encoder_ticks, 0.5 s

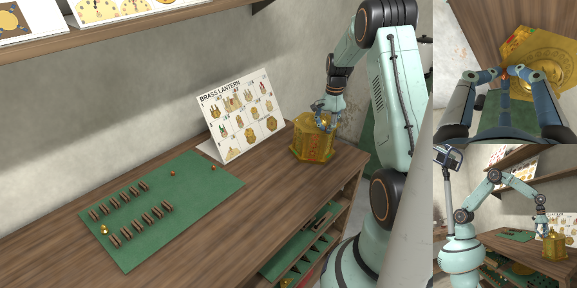R joints 48 39 89 4 49 -7, 367 -421 966, 0 -1 -100, 72 -69 0, 12, tips 0 -14 146, 13 5 146, -12 8 146. Torso joints 312. Base. Camera -62 533 1587, 61 -55 -57, -69 -72 -5
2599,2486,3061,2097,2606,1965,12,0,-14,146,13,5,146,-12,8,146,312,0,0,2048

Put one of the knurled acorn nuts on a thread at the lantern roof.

2598,2491,3053,2096,2614,2706,0,-1,2,137,-9,-3,133,7,-7,132,312,0,0,2048
